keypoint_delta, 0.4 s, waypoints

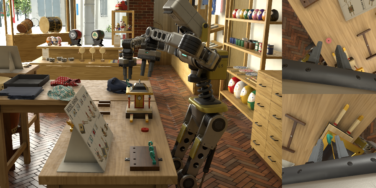R -77 420 2081, 0 100 0, 71 0 71, 30. L 31 320 1683, -15 97 -19, -78 0 62, 35. Base. Camera 640, 0 24 97, 100 -2 0

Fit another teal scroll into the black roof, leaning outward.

R493450550485501533503499507 L494529452520502467544502525 B500500500
